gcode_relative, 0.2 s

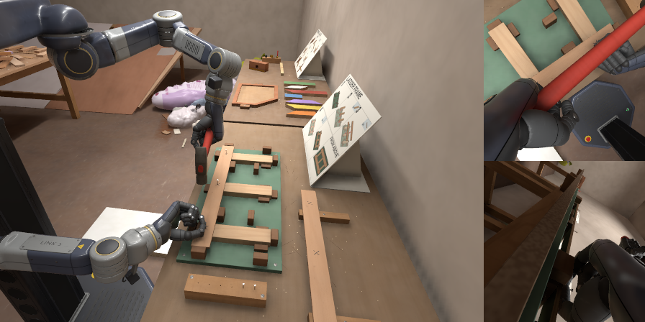R 474 -11 47, 94 28 -18, -28 96 3, 0, tips 18 40 107, 19 52 109, 6 40 64, -10 38 59, -21 38 54. L 399 146 181, -76 -22 -60, -64 18 75, 0, tips 35 -65 102, 21 -42 64, 6 -40 64, -10 -37 60, -22 -34 57. Base. Camera 597 -510 573, -7 83 -55, 99 10 3

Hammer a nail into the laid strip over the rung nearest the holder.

T1 G91 G1 X1.6 Y1.4 Z-0.4 A1.0 B-0.2 C0.0 S0.0
